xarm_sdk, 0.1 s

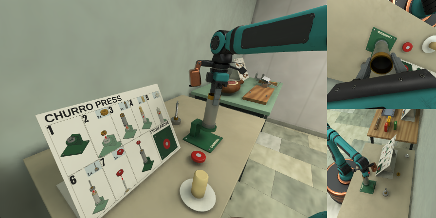R 461 -136 213, 0 0 -100, -75 66 0, 54. Base. Camera 122 420 435, 70 -58 -41, -62 -79 5
arm.set_servo_cartesian([460.8, -135.7, 212.9, 180.0, 0.0, -131.1])
arm.set_gripper_position(414)
base.move(0.0, 0.0, 0.0)

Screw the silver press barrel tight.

arm.set_servo_cartesian([461.8, -135.8, 212.9, 180.0, -0.1, -162.6])
arm.set_gripper_position(337)
